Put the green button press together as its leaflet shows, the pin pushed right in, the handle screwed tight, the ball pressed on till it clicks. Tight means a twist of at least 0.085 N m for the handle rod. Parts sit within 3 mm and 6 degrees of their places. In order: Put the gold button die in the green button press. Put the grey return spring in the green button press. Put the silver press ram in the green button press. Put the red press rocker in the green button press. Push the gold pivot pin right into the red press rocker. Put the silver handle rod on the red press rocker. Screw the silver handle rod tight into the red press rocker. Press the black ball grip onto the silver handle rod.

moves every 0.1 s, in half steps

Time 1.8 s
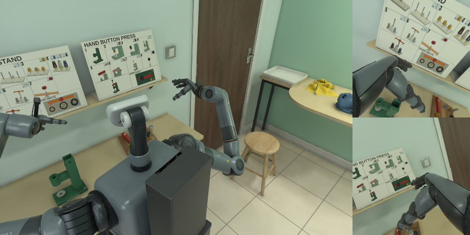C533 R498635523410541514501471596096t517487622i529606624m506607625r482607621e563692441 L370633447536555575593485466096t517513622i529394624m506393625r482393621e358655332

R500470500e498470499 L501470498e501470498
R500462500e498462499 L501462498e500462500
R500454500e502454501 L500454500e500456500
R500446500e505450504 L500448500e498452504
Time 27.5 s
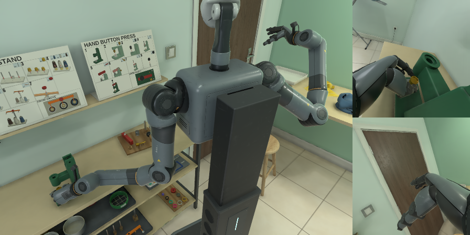C533 R619578558423541549540471587096t517487622i529606623m506607625r482607621e644634457 L360724430450558564569482570008t517470624i525436625m506455564r486457557e485667411

L503506499
L501508498
L500508500
L500508500
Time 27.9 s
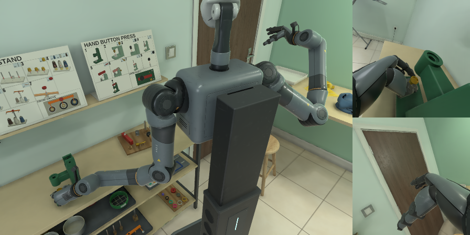C533 R619578558423541549540471587096t517487622i529606623m506607625r482607621e644634457 L360726430450558564569482570008t517470624i525436625m506455564r486457557e485667411

hold
hold
hold
L500504500
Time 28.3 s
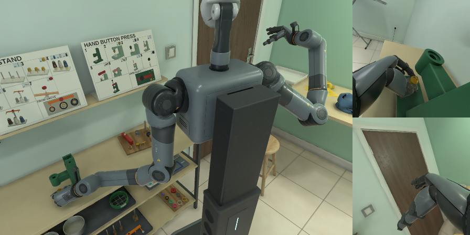C533 R619578558423541549540471587096t517487622i529606623m506607625r482607621e644634457 L360726430450558564569482570008t517470624i525436625m506455564r486457557e485667412

L500508500
L501510498
L501508498502500501500t502491498i499509497
L500504500t501497499i500503499
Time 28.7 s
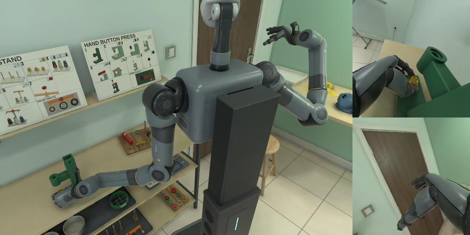C533 R619578558423541549540471587096t517487622i529606623m506607625r482607621e644634457 L360728430449557564569482570008t517470624i525436625m506455564r486457557e485667412

L500504500t500501500i500499500
Lt500501500i500498500
Lt500501500i500497500
Lt500502500i500497500
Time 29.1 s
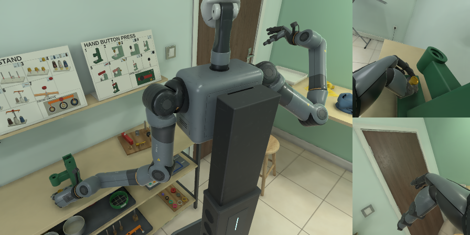C533 R619578558423541549540471587096t517487622i529606623m506607625r482607621e644634456 L360728430449557565569482570011t516472624i525435624m506455564r486457557e485667413

Lt501506500i501493501m500500502r500501502
Li501492501m500501505r500501505
Lt500504500m500502507r500501505
L499500497t500501500i500498500m500501507r500501505
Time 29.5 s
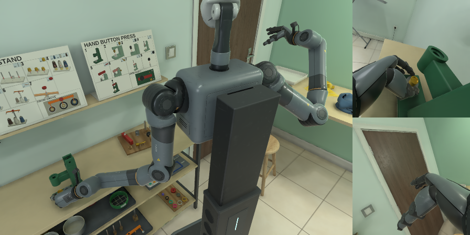C533 R619578558423541549540471587096t517487622i529606623m506607625r482607621e644634456 L360728430449557565569482570020t517478624i526428625m506456568r487458561e485667413

L501500498i500502500m500500506r500501505
L500500500r500501504
Lr500501503
Lm500500501
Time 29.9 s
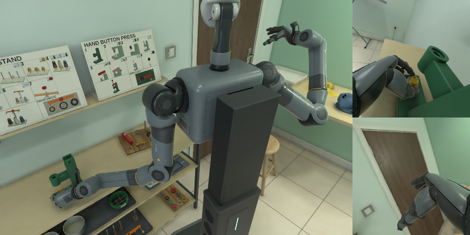C533 R619578558423541549540471587096t517487622i529606623m506607625r482607621e644634457 L360728430449557565569482570019t517478624i526429625m506456574r487460566e484667412

hold
L503498499
L509482489
L520464474t500499500i500501500
L532444458
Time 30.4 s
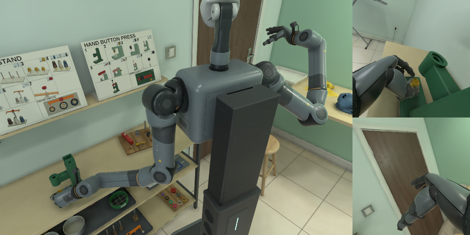C533 R619578558423541549540471587096t517487622i529606624m506607625r482607621e644634456 L362724427449557564569482570018t517478624i526430625m506456574r487460566e488666408

L544432452
L555430466500506500500e557466407
L566438490497514501500e557458407
L573458524495522502500e551460426
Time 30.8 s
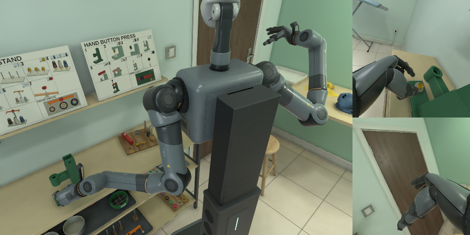C533 R619578558423541549540471587096t517487622i529606623m506607625r482607621e644634457 L374710420452558565572484568017t517477624i526430625m506456574r487460566e500660391

L574480555493526501500e539466447
L569494575494530499500
L562498585494530499500
L554500590493530501500
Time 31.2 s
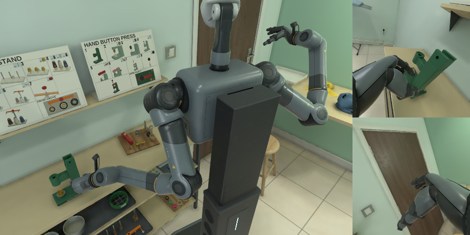C533 R619578558423541549540471587096t517487622i529606623m506607625r482607621e645634457 L389707435465562570584487553017t517477624i526430625m506456574r487460566e507654384

L546502593493530501500
L542504596493530501500e479500488
L538504596492530499500e461498476
L538504596492530499500e440496468
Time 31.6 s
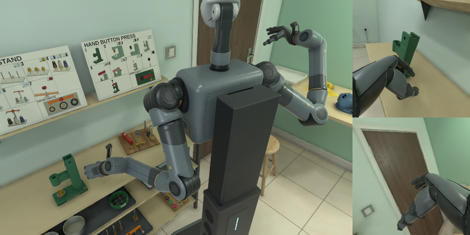C533 R619578558423541549540471587096t517487622i529606623m506607625r482607621e645634457 L399708456481566573594490534017t517477624i526430625m506456574r487460566e504654382

L538504596493528501500e433498474
L538504596493528501500e436504491
L539504594491530500500e442510507
L538502596491530500500e442512516
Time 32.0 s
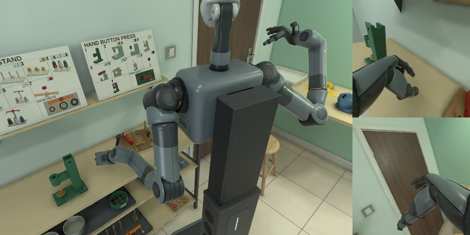C533 R619577558423541549540471587096t517487622i529606624m506607625r482607621e644634457 L408709476496571571599492514017t517477624i526430625m506456574r487460566e491656380

L539502599494528499500e439514523
L537502598494528499500
L538504596491530500500
L535502597491530500500
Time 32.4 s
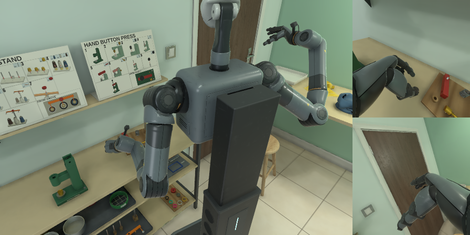C533 R619578558423541549540471587096t517487622i529606623m506607625r482607621e644634457 L417710498510575566599493493017t517477624i526430625m506456574r487460566e478659387

L532504600492528499500
L528504603494528499500
L525504601493528501500
L517506602491528500500e427498579
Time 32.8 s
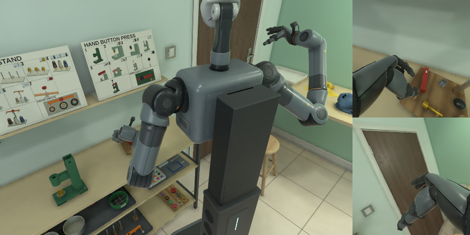C533 R619578558423541549540471587096t517487622i529606624m506607625r482607621e644634457 L423711520523578558596492473017t517477624i526430625m506456574r487460566e464661401

L514506605491528500500
L512506604491528500500
L512510600493528501500
L514522581496520500500
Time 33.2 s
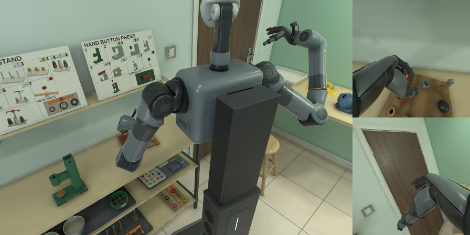C533 R619577558423541549540471587096t517487622i529606623m506607625r482607621e645634457 L427714542534582547588489454017t517477624i526430625m506456574r487460566e451659421

L517534556497512501500
L512526527
hold
hold
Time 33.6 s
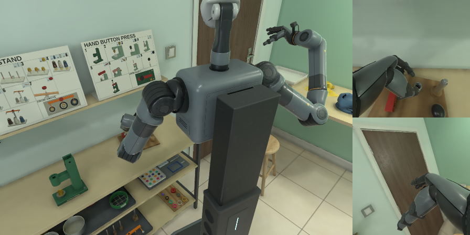C533 R619578558423541549540471587096t517487622i529606623m506607625r482607621e645634457 L429719550537582543585489449017t517477624i526430625m506456574r487460566e451658430

hold
hold
hold
L506518505498500499500
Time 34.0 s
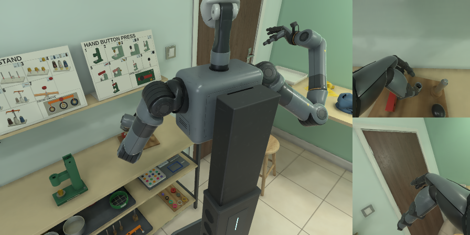C533 R619578558423541549540471587096t517487622i529606623m506607625r482607621e645634457 L429718550536582544585489449017t517477624i526430625m506456574r487460566e451659430

L511536509
L512540512
L512536512
L508526510
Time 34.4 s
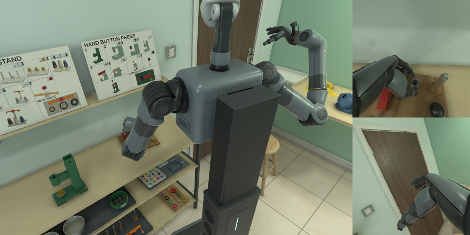C533 R619578558423541549540471587096t517487622i529606624m506607625r482607621e644634457 L431726552537582543585488449017t517477624i526430625m506456574r487460566e455660435

L504514506
L502506501500498500500
hold
hold
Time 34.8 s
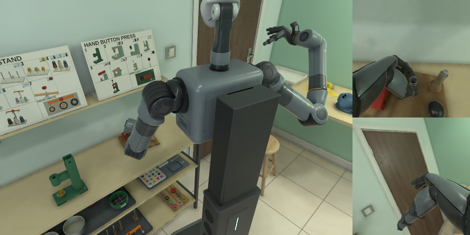C533 R619578558423541549540471587096t517487622i529606623m506607625r482607621e644634457 L432729552537582543586488450017t517477624i526430625m506456574r487460566e456660436

Lt500497500i500504500
Lt500495500i500506500
L499500502t500495500i500506500
Lt499495500i499507500
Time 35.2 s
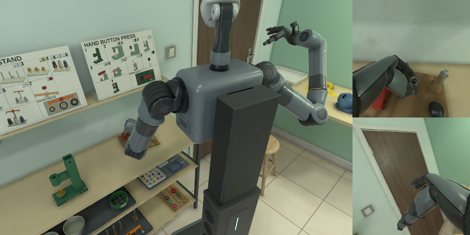C533 R619578558423541549540471587096t517487622i529606623m506607625r482607621e644634457 L432729553537582543586488450011t517473624i525435625m506456574r487460566e456660436

Lt500499499i500503499
Lt500496499i499506498m500500499r500500499
Lt501493498i499507497m500500497r500500497
hold
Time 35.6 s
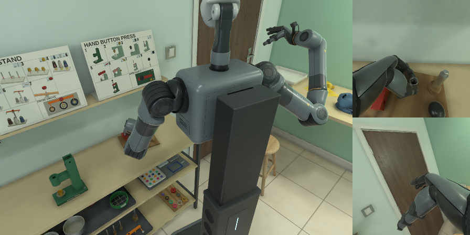C533 R619578558423541549540471587096t517487622i529606623m506607625r482607621e644634457 L432729553537582543586488450010t516473624i525437625m506456573r487460565e456660436

Lt502492498m500500497r500500497
Lm500500497r500500497
Lm500500497
Lt501494499m500500497r500500497
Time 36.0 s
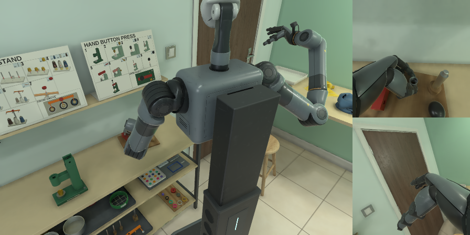C533 R619578558423541549540471587096t517487622i529606624m506607625r482607621e644634457 L432729553537582543586488450009t517472623i525437625m506456569r487460561e456660436

hold
Li499507498m500500497r500499498
hold
L500496500
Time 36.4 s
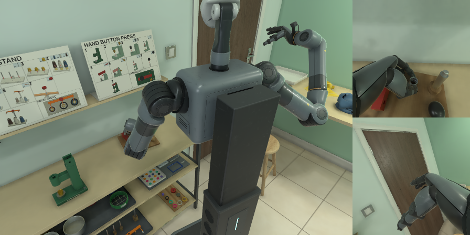C533 R619578558423541549540471587096t517487622i529606623m506607625r482607621e644634457 L432729553537582543586488450010t516472623i525437625m506456566r487459559e456660436

L500484500t502493499m500499499r500499499e488496492
L499470497
L491448487
L479430473499496502500
